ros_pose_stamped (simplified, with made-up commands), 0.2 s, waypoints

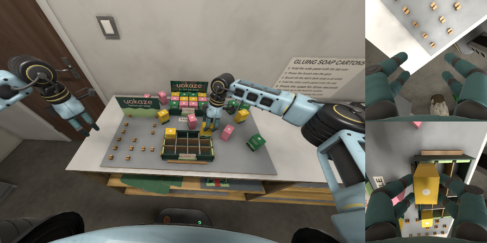R 505 -102 141, -10 8 -99, -99 -3 10, 34, tips 19 -24 131, 19 26 131, -19 25 131, -19 -25 131. L 403 391 239, 0 -1 -100, -65 -76 1, 58, tips 18 37 131, 19 -37 131, -19 -37 131, -19 37 131. Base. Head 3 50. Camera 131 5 614, 64 3 -77, 5 -100 0
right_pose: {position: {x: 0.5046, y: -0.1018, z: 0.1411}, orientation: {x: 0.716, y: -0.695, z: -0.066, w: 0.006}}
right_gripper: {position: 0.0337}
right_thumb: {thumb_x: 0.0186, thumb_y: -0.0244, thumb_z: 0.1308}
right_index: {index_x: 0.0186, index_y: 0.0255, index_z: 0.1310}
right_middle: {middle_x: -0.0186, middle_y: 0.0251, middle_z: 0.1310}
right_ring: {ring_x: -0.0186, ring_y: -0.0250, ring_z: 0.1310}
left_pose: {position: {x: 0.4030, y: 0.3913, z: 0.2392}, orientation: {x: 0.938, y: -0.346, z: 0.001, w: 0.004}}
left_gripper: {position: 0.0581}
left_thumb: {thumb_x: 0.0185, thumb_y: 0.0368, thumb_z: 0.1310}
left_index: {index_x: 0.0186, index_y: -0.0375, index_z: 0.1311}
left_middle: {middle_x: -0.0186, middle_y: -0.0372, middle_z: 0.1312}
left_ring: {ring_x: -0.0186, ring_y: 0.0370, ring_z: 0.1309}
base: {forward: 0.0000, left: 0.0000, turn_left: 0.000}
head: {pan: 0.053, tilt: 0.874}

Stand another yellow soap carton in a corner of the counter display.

right_pose: {position: {x: 0.4983, y: -0.0962, z: 0.1260}, orientation: {x: 0.718, y: -0.696, z: -0.021, w: 0.004}}
right_gripper: {position: 0.0191}
right_thumb: {thumb_x: 0.0186, thumb_y: -0.0143, thumb_z: 0.1282}
right_index: {index_x: 0.0186, index_y: 0.0091, index_z: 0.1263}
right_middle: {middle_x: -0.0186, middle_y: 0.0094, middle_z: 0.1264}
right_ring: {ring_x: -0.0186, ring_y: -0.0095, ring_z: 0.1264}
left_pose: {position: {x: 0.4030, y: 0.3914, z: 0.2391}, orientation: {x: 0.938, y: -0.346, z: 0.001, w: 0.004}}
left_gripper: {position: 0.0586}
left_thumb: {thumb_x: 0.0185, thumb_y: 0.0370, thumb_z: 0.1310}
left_index: {index_x: 0.0186, index_y: -0.0377, index_z: 0.1311}
left_middle: {middle_x: -0.0186, middle_y: -0.0377, middle_z: 0.1312}
left_ring: {ring_x: -0.0186, ring_y: 0.0371, ring_z: 0.1310}
base: {forward: -0.0002, left: 0.0002, turn_left: 0.000}
